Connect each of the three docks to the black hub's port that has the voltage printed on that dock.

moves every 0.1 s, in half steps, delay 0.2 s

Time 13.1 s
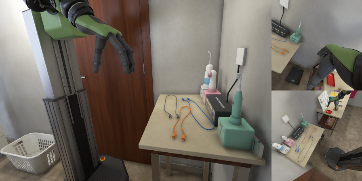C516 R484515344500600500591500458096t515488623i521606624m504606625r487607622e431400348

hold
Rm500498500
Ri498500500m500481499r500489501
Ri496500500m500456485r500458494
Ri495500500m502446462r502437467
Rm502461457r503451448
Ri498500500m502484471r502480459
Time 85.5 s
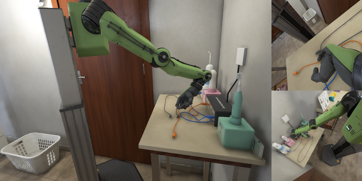C516 R557582416464548420443557560015t517526606i517568608m506543574r490540566e529516426

hold
R499500502
hold
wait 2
B500500495
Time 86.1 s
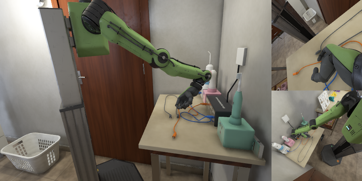C516 R557582416464548420443557560015t517526606i517568608m506543574r490540566e529516426

B500500481
R500500498 B500500463
B500500452
R498500494 B500500453
B500500465
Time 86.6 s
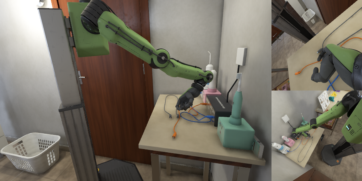C516 R555582410460548422447557562015t517526606i517568608m506543574r490540566e527517420

B500500484
R500498506
hold
hold
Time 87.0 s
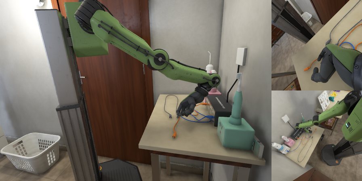C516 R550582395452548427454557568015t517526606i517568608m506543574r490540566e524517410

hold
R500500500
hold
hold
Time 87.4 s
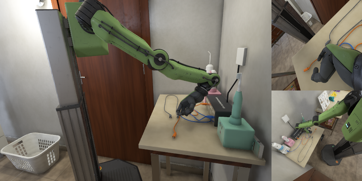C516 R551582396452548426453557568015t517526606i517568608m506543574r490540566e524517410

hold
hold
hold
R500490500e500490500
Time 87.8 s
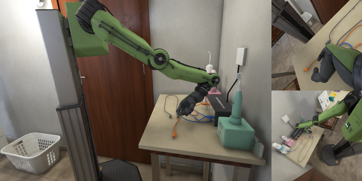C516 R551582397452548426453557568015t517526606i517568608m506543574r490540566e524516410

R500474500e500474500
R500458500e497464499
R498450501e495464498
R498452501e496462500
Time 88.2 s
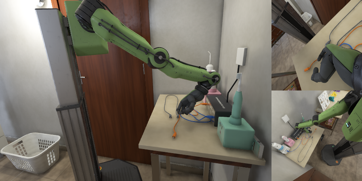C516 R551579397452548426453557568015t517526606i517568608m506543574r490540566e524514410

R498462501e503456501
R498476501e505460502
Re504482500
R500500500
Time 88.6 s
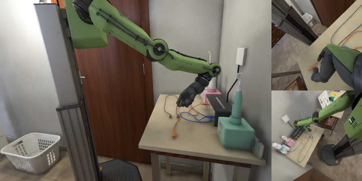C516 R551569397453548426453557567015t517526606i517568608m506543574r490540566e524505410

hold
hold
hold
R497500497504494505500
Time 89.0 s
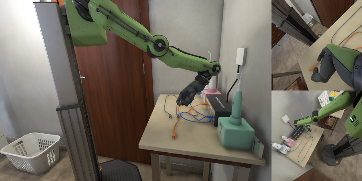C516 R551569397452548427453557568015t517526606i517568608m506543574r490540566e524502411

R493502494510488509500
R489506494522478515500
R485508491530470520500
R485514489540462522500
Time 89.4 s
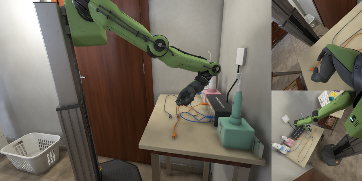C516 R550569396454550426449553568015t517526606i517568608m506543574r490540566e524502410

R483522486550456524500
R485528485553452523500
R485532485555452522500
R480536484557452521500
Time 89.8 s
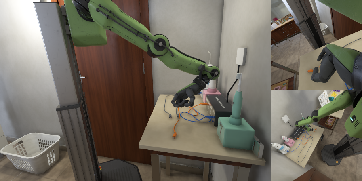C516 R547573394465564432424523561015t517526606i517568608m506543574r490540566e525501410

R478536483554454520500
R477536486546460517500
R478536490537468510500
R486534493523478503500
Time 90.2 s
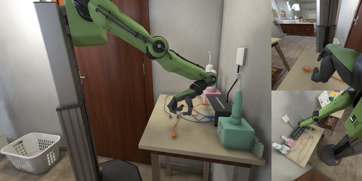C516 R543581391474584452406489533015t517526606i517568608m506543574r490540566e522505408

R492528497509488496500
R497516499502496495500
hold
hold
